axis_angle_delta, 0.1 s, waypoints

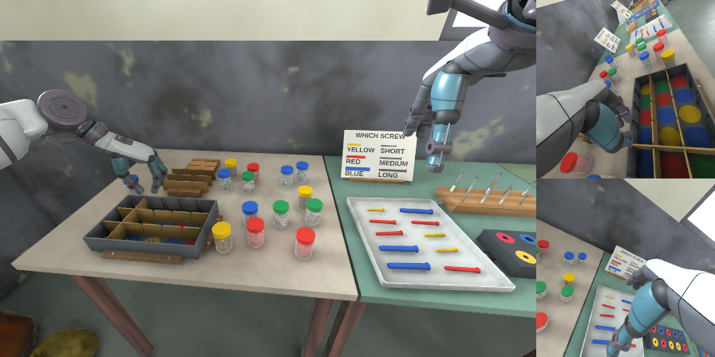R 670 -116 306, 0 0 -100, 100 0 0, 119, tips 21 -14 152, 30 130 154, 6 130 155. L 626 529 92, -1 0 -100, -64 77 1, 18, tips 21 -39 153, 34 -77 155, 9 -78 154. Camera 260 29 455, 79 27 -55, 32 -95 0

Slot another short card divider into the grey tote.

right position: 0.0 0.1 0.0; thumb: 0.0 0.0 0.0
left position: 4.0 -0.3 -0.2; rotation: 0.02 -0.02 1.00 13.5; gripper: 1.9; thumb: 0.0 0.0 0.0; index: 0.0 0.0 -0.1; middle: 0.0 0.0 0.0
